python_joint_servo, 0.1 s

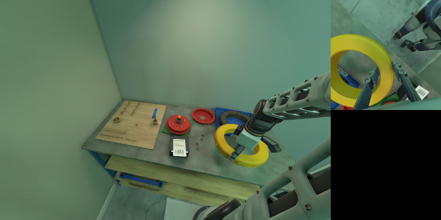R joints 56 6 34 131 -5 45 104, 334 -133 1071, -1 1 -100, -84 55 1, 43. Torso joints 448. Base. Camera 3 151 1593, 74 14 -65, 19 -98 0
arm.servo_j([0.978, 0.107, 0.590, 2.281, -0.081, 0.784, 1.818])
arm.gripper.move(0.043)
torso.move(0.448)
base.move(0.000, 0.000, 0.000)

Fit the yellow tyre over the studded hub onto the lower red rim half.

arm.servo_j([0.878, 0.073, 0.646, 2.258, -0.064, 0.814, 1.957])
arm.gripper.move(0.034)
